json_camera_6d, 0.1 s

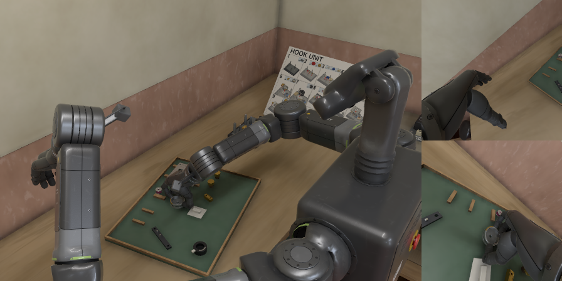R -101 194 1228, 1 84 55, -78 -34 53, 25, tips 16 19 106, 17 74 107, 7 44 69, -10 40 61, -21 39 55. L -279 99 802, 1 83 55, 78 34 -53, 96, tips 15 12 123, 21 -106 124, 4 -106 125, -13 -107 122, -28 -104 102. Base. Camera 845, -1 -84 -55
{"right": {"position": [-0.101, 0.194, 1.228], "rotation": [-0.632, 0.432, -0.643, -0.775, -0.340, 0.532], "gripper": 0.025, "thumb": [0.016, 0.019, 0.106], "index": [0.017, 0.074, 0.107], "middle": [0.007, 0.044, 0.069], "ring": [-0.010, 0.040, 0.061], "little": [-0.021, 0.039, 0.055]}, "left": {"position": [-0.279, 0.099, 0.802], "rotation": [0.629, -0.435, 0.644, 0.777, 0.338, -0.531], "gripper": 0.096, "thumb": [0.015, 0.012, 0.123], "index": [0.021, -0.106, 0.124], "middle": [0.004, -0.106, 0.125], "ring": [-0.013, -0.107, 0.122], "little": [-0.028, -0.104, 0.102]}, "base": [0.000, 0.000, 0.000]}

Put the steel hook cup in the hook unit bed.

{"right": {"position": [-0.101, 0.192, 1.226], "rotation": [-0.632, 0.432, -0.643, -0.775, -0.341, 0.532], "gripper": 0.010, "thumb": [0.017, 0.023, 0.106], "index": [0.017, 0.070, 0.106], "middle": [0.007, 0.044, 0.066], "ring": [-0.010, 0.041, 0.059], "little": [-0.021, 0.039, 0.054]}, "left": {"position": [-0.279, 0.099, 0.802], "rotation": [0.629, -0.433, 0.645, 0.777, 0.338, -0.531], "gripper": 0.096, "thumb": [0.015, 0.012, 0.123], "index": [0.021, -0.106, 0.124], "middle": [0.004, -0.106, 0.125], "ring": [-0.013, -0.107, 0.122], "little": [-0.028, -0.104, 0.102]}, "base": [0.000, 0.000, 0.000]}
